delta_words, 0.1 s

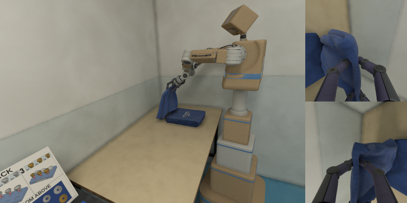R 181 372 1569, -62 62 49, 55 78 -30, 0, tips 0 -8 147, 0 9 148. L 114 371 1445, -65 62 44, -54 -79 30, 3, tips 0 9 147, 0 -11 147. Base. Camera 692, -3 31 95, 100 9 0

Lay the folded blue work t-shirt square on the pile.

R right 18 down 15 near 11 tipnear 1 tipright 2 close 1t500525485i500462476 L right 17 down 15 near 10 tipnear 1 tipright 2 close 3t500472484i500537477 B500500500
